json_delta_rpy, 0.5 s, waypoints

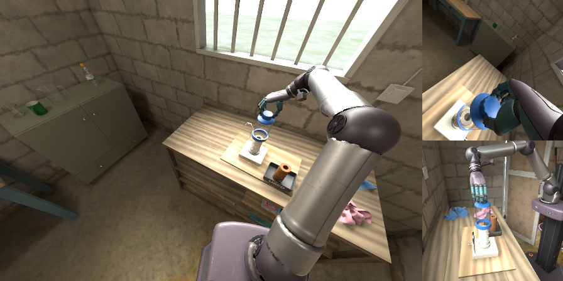R 631 1 352, 0 0 -100, 25 97 0, 41, tips 15 21 124, 21 77 125, 4 76 125, -12 68 122, -28 70 110. Base. Camera 20 169 796, 65 13 -75, 20 -98 0

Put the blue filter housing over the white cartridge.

{"arm": {"position": {"x": 1.3, "y": 0.7, "z": -22.3}, "rotation": {"roll": -0.1, "pitch": 0.0, "yaw": 11.0}, "grip": 0.27, "thumb": {"thumb_x": 3.0, "thumb_y": 40.0, "thumb_z": -16.0}, "index": {"index_x": -0.7, "index_y": -27.0, "index_z": -7.0}, "middle": {"middle_x": 0.8, "middle_y": -15.9, "middle_z": -5.0}, "ring": {"ring_x": 0.0, "ring_y": -0.1, "ring_z": 0.0}, "little": {"little_x": 0.1, "little_y": -0.2, "little_z": 0.0}}}
